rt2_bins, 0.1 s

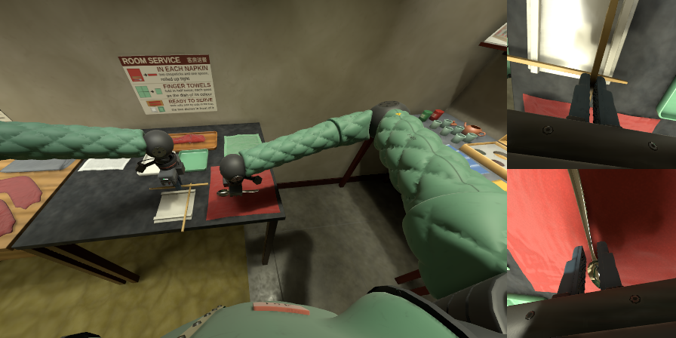R 585 17 848, 31 0 -95, -95 1 -31, 16. L 594 244 892, 0 0 -100, 100 0 0, 6. Base. Head -7 46. Camera 139 3 1431, 69 -9 -72, -12 -99 1

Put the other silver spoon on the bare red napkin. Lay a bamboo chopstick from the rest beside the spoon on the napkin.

0 124 117 132 128 134 128 209 128 128 128 128 128 128 245 128 128 128 128 128
